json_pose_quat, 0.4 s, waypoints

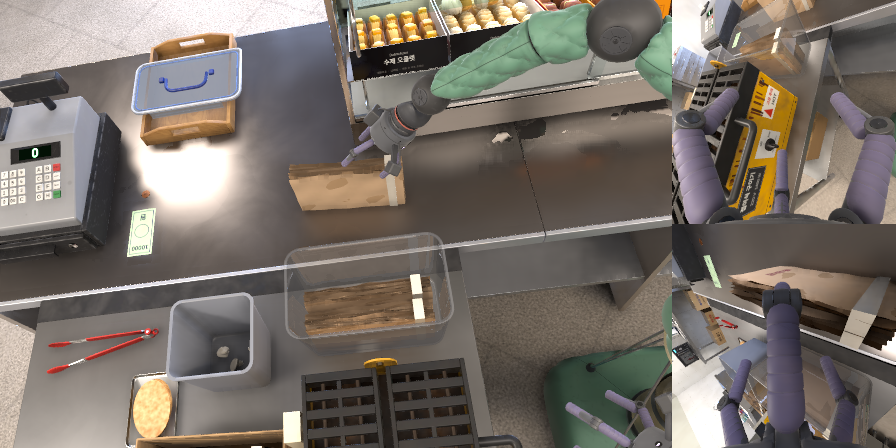R 725 -512 970, 64 -1 -77, -68 -48 -56, 102. L 426 81 1055, 56 -66 -49, -81 -55 -20, 102. Camera 672 205 1999, 10 -48 -87, -99 7 -16
{"right": {"position": [0.725, -0.512, 0.970], "rotation": [0.169, -0.806, 0.484, -0.295], "gripper": 0.102}, "left": {"position": [0.426, 0.081, 1.055], "rotation": [0.157, 0.738, -0.450, 0.478], "gripper": 0.102}}

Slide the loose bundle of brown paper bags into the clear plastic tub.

{"right": {"position": [0.755, -0.515, 0.944], "rotation": [0.159, -0.809, 0.490, -0.283]}}
